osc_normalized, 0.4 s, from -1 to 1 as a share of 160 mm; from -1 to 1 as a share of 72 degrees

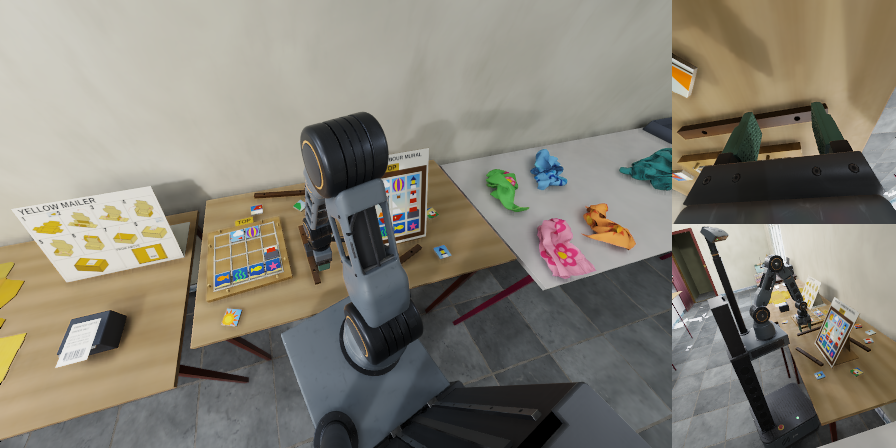R 358 -7 61, 0 0 -100, -98 19 0, 62. Base. Camera 5 131 753, 53 -29 -80, -48 -88 0

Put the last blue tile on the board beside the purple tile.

[-0.286, -0.718, -0.003, 0.000, 0.001, 0.006, -0.33, 0.000, 0.000, 0.000]
